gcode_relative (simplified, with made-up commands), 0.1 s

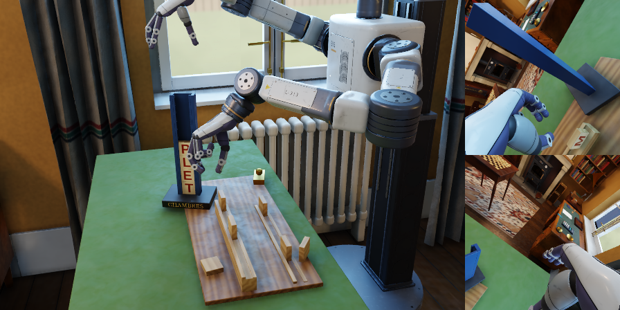R 624 6 409, 0 0 -100, 100 0 0, 96, tips 15 -12 123, 21 106 124, 4 106 125, -13 107 122, -28 104 102. L 584 278 151, 8 24 -97, -95 30 -1, 26, tips 15 -26 124, 23 -67 125, 7 -68 125, -10 -40 66, -21 -39 59. Camera 730 1266 607, -18 -90 -39, -98 21 -3

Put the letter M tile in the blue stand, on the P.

T2 G91 G1 X-6.6 Y1.6 Z-9.7 A0.0 B-0.1 C4.1 S26.1
